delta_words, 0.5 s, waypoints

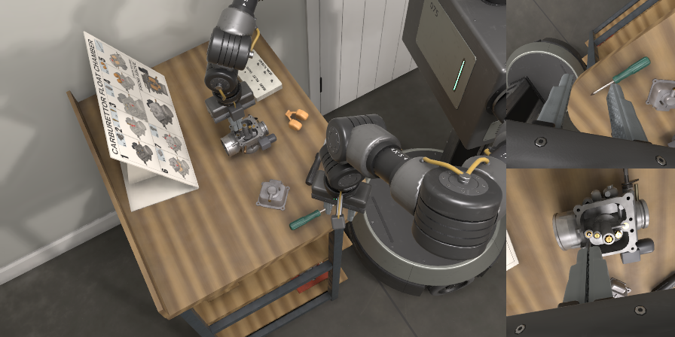R -175 1083 749, 0 100 -1, 89 0 46, 1. L 65 1031 466, 0 100 -1, -93 0 38, 38. Base. Camera 1989, -10 86 49, 99 12 0

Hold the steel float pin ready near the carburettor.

R down 12 away 2 tipaway 1 close 1 L down 1 tipaway 0 B500500500
